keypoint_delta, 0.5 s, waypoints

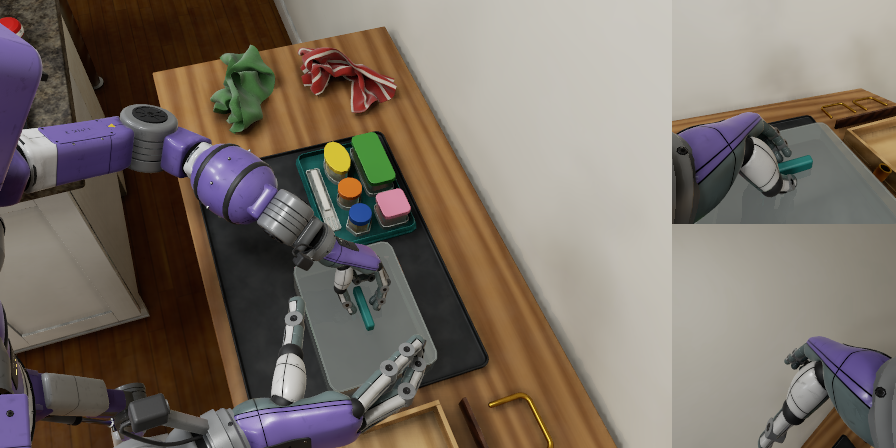R 36 519 209, 37 13 92, 93 -7 -37, 96, tips 15 -12 123, 21 106 124, 4 106 125, -13 107 122. L 83 953 429, 15 86 -48, -95 0 -31, 26, tips 15 -26 124, 24 -67 125, 6 -67 125, -10 -41 66. Base. Camera 1897, 3 85 53, 100 -4 0

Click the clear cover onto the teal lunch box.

R500500500 L500500500512499505487499497t500493500i500507500m500508500r500500500
